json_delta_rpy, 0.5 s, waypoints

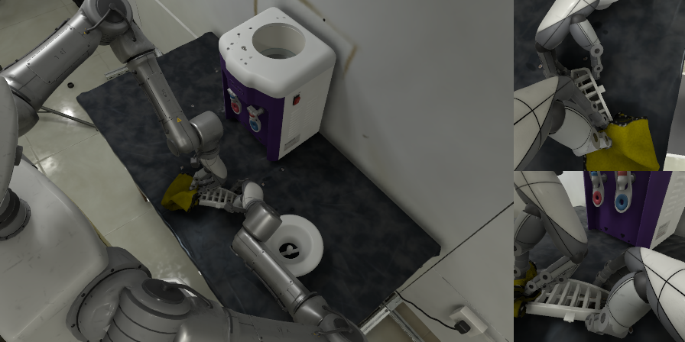R 481 -27 28, -21 53 -82, 93 36 0, 40, tips 14 21 134, 26 79 136, 7 76 135, -11 72 131. L 430 59 57, -50 37 -78, -41 69 60, 4, tips 15 -33 136, 26 -52 135, 7 -54 137, -11 -51 131. Base. Camera 100 -424 1088, 41 32 -85, 64 -77 1

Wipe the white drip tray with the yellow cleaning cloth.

{"right": {"position": {"x": 0.0, "y": 0.1, "z": 0.0}, "rotation": {"roll": 0.0, "pitch": 0.0, "yaw": 0.1}, "grip": 0.24, "thumb": {"thumb_x": -4.0, "thumb_y": 19.0, "thumb_z": -4.0}, "index": {"index_x": -1.7, "index_y": -11.3, "index_z": -2.7}, "middle": {"middle_x": 0.5, "middle_y": -4.1, "middle_z": -0.4}, "ring": {"ring_x": 0.1, "ring_y": -2.9, "ring_z": -0.7}}, "left": {"position": {"x": -5.8, "y": -1.9, "z": -0.8}, "rotation": {"roll": -0.4, "pitch": -0.5, "yaw": -0.1}, "grip": 0.00, "thumb": {"thumb_x": 6.0, "thumb_y": -43.2, "thumb_z": -20.0}, "index": {"index_x": -6.4, "index_y": 18.9, "index_z": -9.6}, "middle": {"middle_x": -1.9, "middle_y": 14.3, "middle_z": -8.0}, "ring": {"ring_x": 0.1, "ring_y": 0.3, "ring_z": 0.5}}, "base": {"forward": 0.0, "left": -0.1, "turn_left": 0.0}}
